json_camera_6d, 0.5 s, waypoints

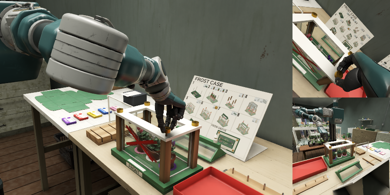R 64 94 820, 0 96 29, 62 -23 75, 18, tips 15 31 124, 24 63 125, 6 64 125, -10 42 56, -22 42 51. Base. Camera 565, 1 -95 -30
{"arm": {"position": [0.064, 0.094, 0.820], "rotation": [-0.786, -0.181, 0.591, 0.618, -0.232, 0.751], "gripper": 0.018, "thumb": [0.015, 0.031, 0.124], "index": [0.024, 0.063, 0.125], "middle": [0.006, 0.064, 0.125], "ring": [-0.010, 0.042, 0.056], "little": [-0.022, 0.042, 0.051]}, "base": [0.000, 0.000, 0.000]}

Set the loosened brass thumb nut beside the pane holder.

{"arm": {"position": [-0.030, 0.031, 0.962], "rotation": [-0.581, -0.246, 0.776, 0.814, -0.172, 0.555], "gripper": 0.003, "thumb": [0.016, 0.044, 0.120], "index": [0.023, 0.056, 0.122], "middle": [0.006, 0.057, 0.122], "ring": [-0.011, 0.042, 0.057], "little": [-0.021, 0.041, 0.051]}, "base": [0.000, 0.000, 0.000]}
